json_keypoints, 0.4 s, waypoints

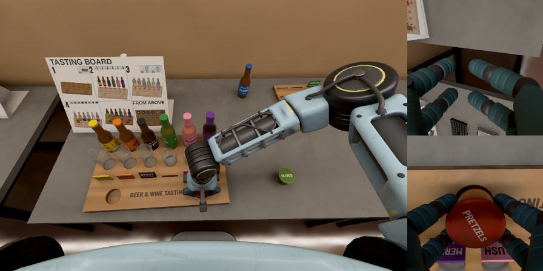R 290 9 888, 1 1 -100, -6 100 1, 34, tips 19 -25 130, 19 26 131, -19 25 131, -19 -25 131. L 274 542 1054, 39 0 -92, -92 0 -39, 12, tips 19 1 128, 19 -27 131, -19 -27 131, -19 0 125. Base. Head 0 57. Camera 122 2 1470, 54 0 -84, 0 -100 0
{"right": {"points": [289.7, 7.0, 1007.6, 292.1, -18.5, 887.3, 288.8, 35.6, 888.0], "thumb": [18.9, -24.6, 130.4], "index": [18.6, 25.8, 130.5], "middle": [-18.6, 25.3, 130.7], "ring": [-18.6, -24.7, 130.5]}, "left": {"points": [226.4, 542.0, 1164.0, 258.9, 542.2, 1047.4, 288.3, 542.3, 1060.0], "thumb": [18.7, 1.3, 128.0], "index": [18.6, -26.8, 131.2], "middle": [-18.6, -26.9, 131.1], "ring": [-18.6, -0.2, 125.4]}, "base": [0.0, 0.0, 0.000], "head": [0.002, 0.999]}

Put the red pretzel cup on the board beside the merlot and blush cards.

{"right": {"points": [289.4, 5.6, 987.2, 291.6, -12.0, 866.9, 289.2, 27.6, 867.6], "thumb": [18.6, -10.0, 125.7], "index": [18.6, 4.2, 123.0], "middle": [-18.6, 2.7, 122.7], "ring": [-18.6, -3.0, 123.0]}, "left": {"points": [226.3, 542.2, 1163.9, 258.6, 542.4, 1047.2, 288.5, 542.5, 1060.0], "thumb": [17.9, 2.0, 128.2], "index": [18.6, -27.2, 131.4], "middle": [-18.6, -27.4, 131.4], "ring": [-18.6, -0.3, 125.4]}, "base": [-0.1, 0.2, 0.000], "head": [0.003, 0.999]}
